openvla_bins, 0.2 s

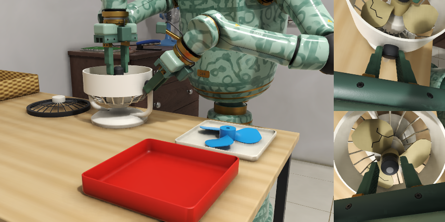R -135 -114 911, 0 96 27, 68 -20 70, 39. L -39 -64 870, -64 59 50, 46 -23 86, 25. Base. Camera 1031, 0 -96 -27

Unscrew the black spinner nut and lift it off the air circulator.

128 128 129 128 174 141 91 128 128 128 128 128 128 35 128 128 128
